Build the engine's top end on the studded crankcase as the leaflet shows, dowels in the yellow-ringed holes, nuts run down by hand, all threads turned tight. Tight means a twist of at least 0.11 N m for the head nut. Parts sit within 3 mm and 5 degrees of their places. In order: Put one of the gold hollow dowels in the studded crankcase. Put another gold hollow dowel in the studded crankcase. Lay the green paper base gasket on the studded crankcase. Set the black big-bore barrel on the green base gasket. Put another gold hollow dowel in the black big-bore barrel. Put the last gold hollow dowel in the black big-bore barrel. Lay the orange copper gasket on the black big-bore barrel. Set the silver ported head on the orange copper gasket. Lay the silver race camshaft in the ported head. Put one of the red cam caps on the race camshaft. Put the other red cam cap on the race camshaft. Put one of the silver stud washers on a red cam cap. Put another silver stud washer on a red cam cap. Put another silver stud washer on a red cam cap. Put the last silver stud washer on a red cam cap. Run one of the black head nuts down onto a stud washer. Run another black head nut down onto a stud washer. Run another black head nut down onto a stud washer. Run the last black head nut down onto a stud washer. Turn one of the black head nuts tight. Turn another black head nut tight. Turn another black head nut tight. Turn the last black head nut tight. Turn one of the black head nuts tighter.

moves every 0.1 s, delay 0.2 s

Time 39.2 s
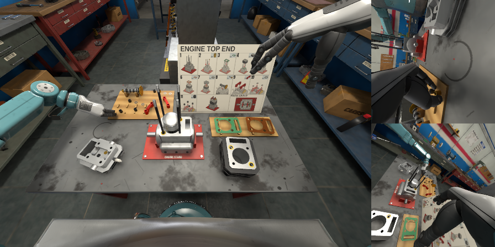C555 R557547312500600500413500550096t515488623i521606624m504606625e618552279 L410622347519583552406500534009t515470624i515436625m506457574e382568264 E500555

hold
hold
hold
Lt500498500i500504499
Lt500496501i500506500
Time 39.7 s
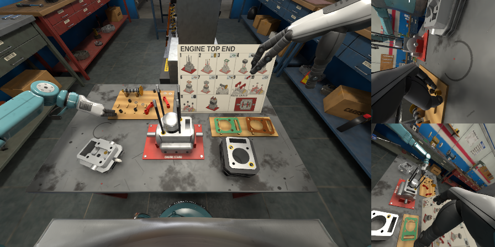C555 R557547312500600500413500550096t515488623i521606624m504606625e618552279 L410622347519583552406500534011t515472624i515435626m506457574e382568264 E500555

Li500506500
Lt500496500i501505500
Lt500494500i501506500
Lt500494500i501506500
Lt500499499i500502499
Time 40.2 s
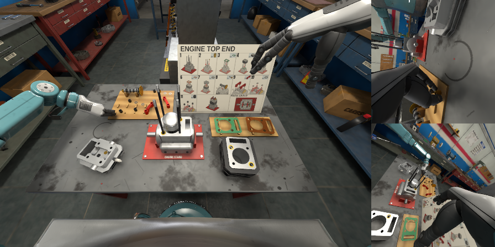C555 R557547312500600500413500550096t515488623i521606624m504606625e618552279 L410622347519583552406500534003t515468625i516442626m506457574e382568264 E500555

Lt500496498i500505498m500500499
Lt501491496i501509496m500500497
Lt501488496i502510496
Lt501489497m500500497
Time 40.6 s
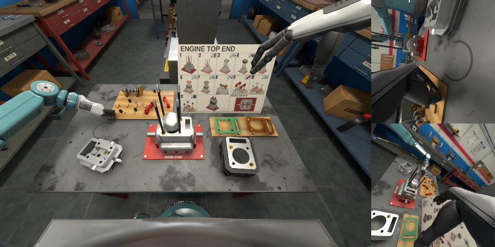C555 R557547312500600500413500550096t515488623i521606624m504606625e618552279 L410622347519583552406500534002t515467624i516443626m506456574e382568264 E500555

Li502510496m500500497
Lm500500497
Li501510497m500500497
hold
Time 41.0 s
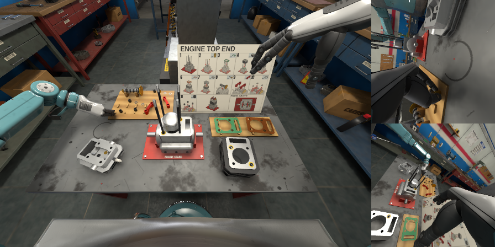C555 R557547312500600500413500550096t515488623i521606624m504606625e618552279 L410622347519583552406500534000t515465624i517444625m506456570e382568264 E500555

L500499500t501490497m500500497
L501493500
L503485499t501491498i502509497m500500497
L511479493t501492498m500500497
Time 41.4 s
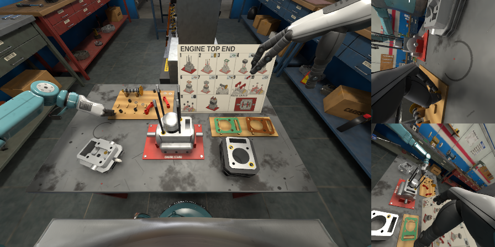C555 R557547312500600500413500550096t515488623i521606624m504606625e618552279 L410622347519583552406500534000t515465624i516444626m506456568e382568264 E500555

L521474487i501508497
L529470482m500499498
L533466480
L535465479500501499500m500499499
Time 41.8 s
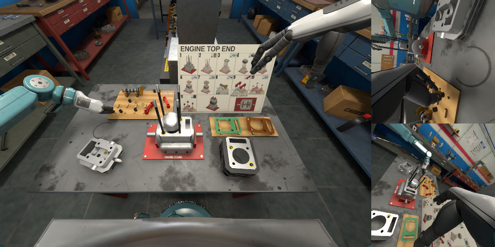C555 R557547312500600500413500550096t515488623i521606624m504606625e618552279 L415613344518583552406499534001t515465624i517444626m507456564e378565261 E500555

L535464479
L535464479
L534464479e496486498
L534464479
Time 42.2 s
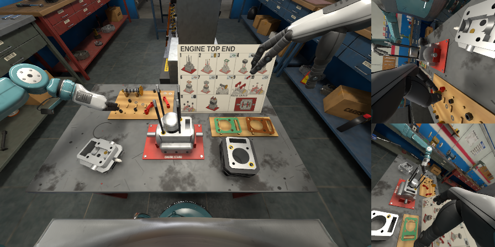C555 R557547312500600500413500550096t515488623i521606624m504606625e618552279 L430598335519583553406499534001t515465624i516444625m507455563e374559256 E500555

L534465479
L535465479500502499500
L535465479
L535465479
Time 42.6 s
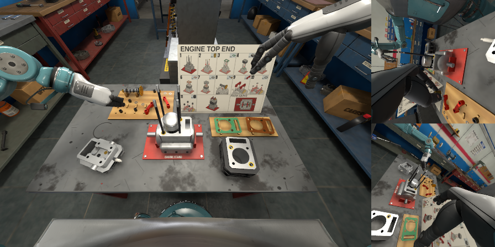C555 R557547312500600500413500550096t515488623i521606624m504606625e618552279 L447581325519583553406499535001t515465624i516444625m507455563e374554257 E500555

L535464479
L535464479499501500500
L535466479
L535470479e518485528
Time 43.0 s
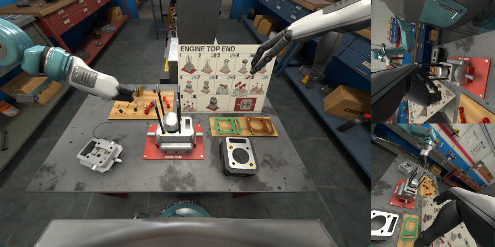C555 R557547312500600500413500550096t515488623i521606624m504606625e618552279 L462565316520583553407499536001t515465624i516444625m507455563e378551267 E500555

L535476479e519484527
L531487481
L524496486500501499500
L513499492
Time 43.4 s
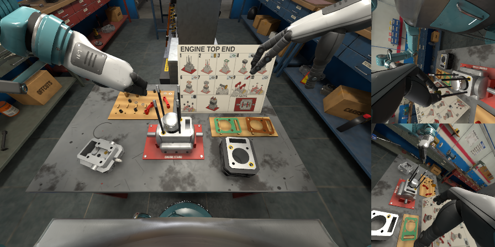C555 R557547312500600500413500550096t515488623i521606624m504606625e618552279 L477553307520583552407499536001t515465624i516444625m507455563e387544279 E500555

hold
L501500500
hold
L500500500
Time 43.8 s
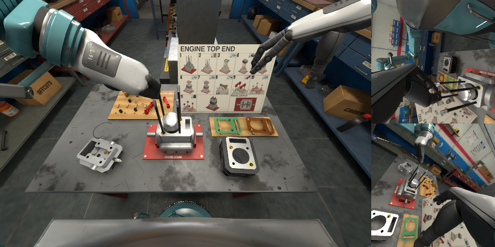C555 R557547312500600500413500550096t515488623i521606624m504606625e618552279 L482553304521583552407500537001t515465624i516444625m507455563e389544281 E500555

hold
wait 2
L500502500499500500500
L499505500
L499506500499500500500
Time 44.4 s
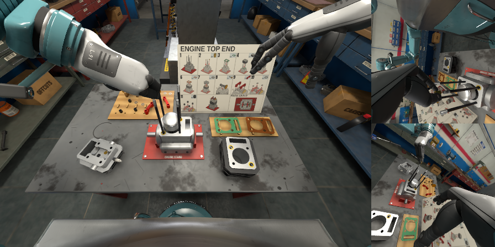C555 R557547312500600500413500550096t515488623i521606624m504606625e618552279 L482553304521583551407500537001t515465624i516444625m507455563e389544281 E500555

L500506500
L500507500
L500509500
L500513500
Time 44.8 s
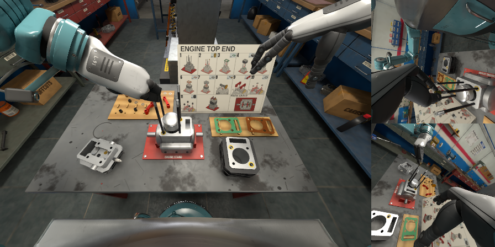C555 R557547312500600500413500550096t515488623i521606624m504606625e618552279 L482556304521584551407501537001t515465624i516444625m507455563e388545281 E500555

L500518500
L500523500
L500527500
L500532500
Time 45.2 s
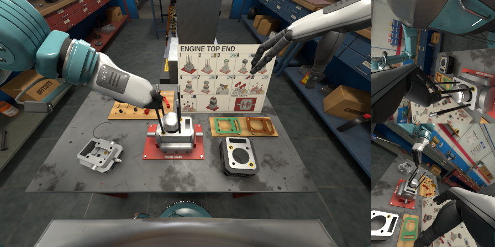C555 R557547312500600500413500550096t515488623i521606624m504606625e618552279 L482564304521584551407501537001t515465624i516444625m507455563e387550279 E500555

L500536500
L500537500
L500538500
L500536500e496513490
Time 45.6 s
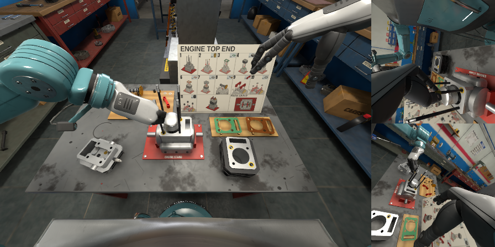C555 R557547312500600500413500550096t515488623i521606624m504606625e618552279 L482579304521584551407501537001t515465624i516444625m507455563e385558274 E500555

L499532499
L499523499
L500515500
L500508502
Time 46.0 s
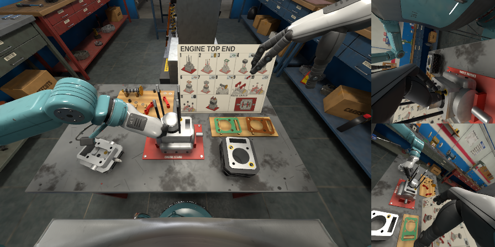C555 R557547312500600500413500550096t515488623i521606624m504606625e618552279 L482592303521584551407501537001t515465624i516444625m507455563e384563270 E500555

L500504502
L499501501
L498501499
hold
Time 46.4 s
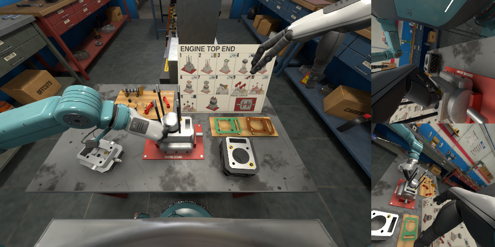C555 R557547312500600500413500550096t515488623i521606624m504606625e618552279 L482594304521584551407501537001t516465624i516444625m507455563e384564270 E500555

L500501498
L501500498
L502500499
L502500501
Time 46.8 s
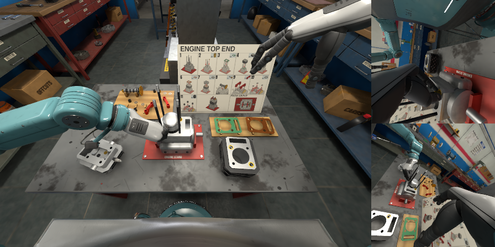C555 R557547312500600500413500550096t515488623i521606624m504606625e618552279 L482594303521584551407501537001t515465624i516443625m507455563e383564269 E500555

L501501502
hold
L499500500
hold
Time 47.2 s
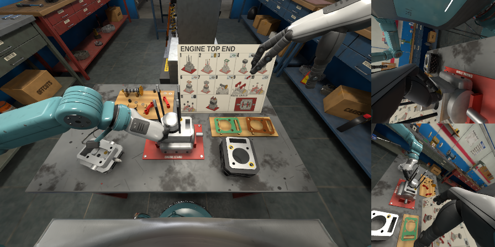C555 R557547312500600500413500550096t515488623i521606624m504606625e618552279 L483595304521584551407501537001t515465624i516444625m507455563e384564270 E500555

hold
hold
Lt501496499i501504499
Lt500501500i500501500
Li500499500
